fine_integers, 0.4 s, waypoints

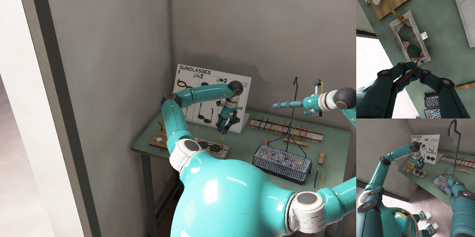R 334 -29 483, 23 78 -58, 78 -51 -37, 126, tips 0 -75 146, 12 74 147, -12 74 147. L 466 328 140, -13 12 -98, 95 -26 -16, 0, tips 0 5 143, 12 -9 146, -12 0 143. Base. Camera -856 -442 1312, 64 50 -58, 60 -80 -3
33449,-2907,48331,-21138,-9095,-7575,12610,0,-7490,14558,1152,7363,14674,-1152,7363,14674,46553,32758,13995,-23579,-17926,471,0,0,474,14309,1151,-867,14646,-1152,38,14273,0,0,0

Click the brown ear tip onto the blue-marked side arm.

33549,-2953,48293,-21134,-9091,-7554,12610,0,-7487,14559,1152,7360,14675,-1151,7360,14675,46572,32776,12760,-23300,-17912,791,0,0,-1425,13210,1151,1620,13260,-1151,1285,13541,-60,-35,-1
